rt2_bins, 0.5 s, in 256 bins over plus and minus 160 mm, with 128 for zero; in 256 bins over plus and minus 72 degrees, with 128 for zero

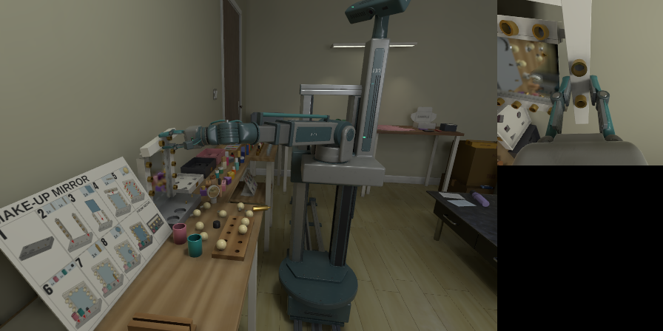R 451 -626 300, 1 -99 -14, 13 -14 98, 29. Base. Camera 1306 -194 492, -94 -15 -29, -16 99 1

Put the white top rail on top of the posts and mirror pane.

0 115 111 118 120 121 128 255 128 128 128
